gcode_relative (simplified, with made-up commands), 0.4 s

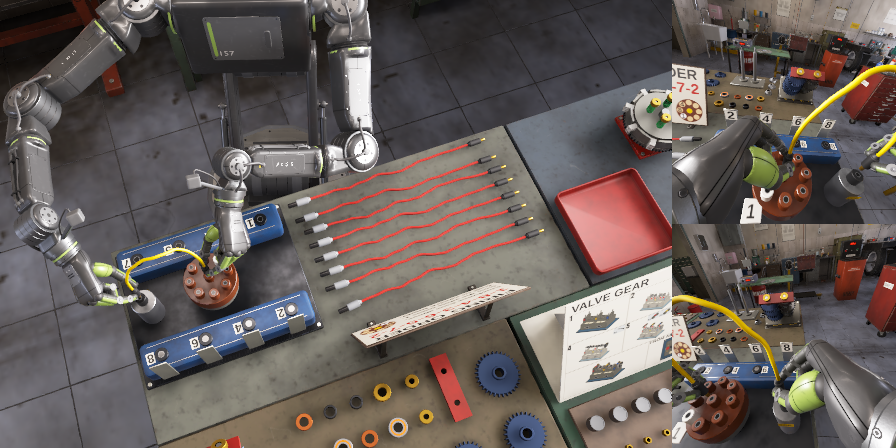R 636 -230 182, -3 68 -73, 100 9 4, 3, tips 16 34 124, 16 58 125, 6 45 62, -10 43 56, -22 42 50. L 581 -81 172, 42 -58 -70, -82 -57 -2, 2, tips 16 -36 123, 16 -61 125, 7 -45 63, -10 -43 56, -22 -42 51. Base. Camera 1044 179 1458, -40 1 -92, 2 100 0

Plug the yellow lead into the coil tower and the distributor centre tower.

T1 G91 G1 X0.3 Y0.5 Z1.1 A0.0 B0.0 C0.0 S0.4
T2 G91 G1 X1.0 Y0.3 Z-0.1 A0.0 B0.0 C0.0 S0.5
